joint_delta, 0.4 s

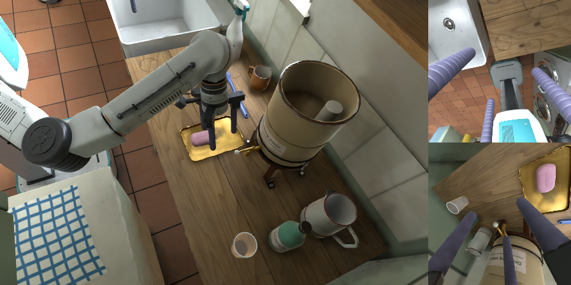R joints 99 61 101 72 13 143 104, 652 -587 223, 2 -31 -95, -40 87 -29, 86. L joints 152 4 42 87 4 -90 70, 557 -9 294, 0 0 -100, 0 -100 0, 116. Torso joints 652. Camera 446 -912 849, 26 42 -87, 92 -38 9

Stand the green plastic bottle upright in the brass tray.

R534505468466481400363500
